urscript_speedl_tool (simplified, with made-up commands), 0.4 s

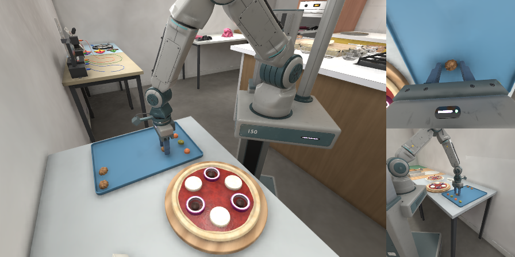R -117 467 561, -1 100 0, -44 -1 90, 46. Base. Camera 1285, 0 56 83, 100 1 0

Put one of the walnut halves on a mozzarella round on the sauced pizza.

speedl(in_tool([0.000, 0.000, 0.001, 0.00, 0.00, 0.00]), a=5)
rq_move(190)
set_base([0.000, 0.000, 0.000])
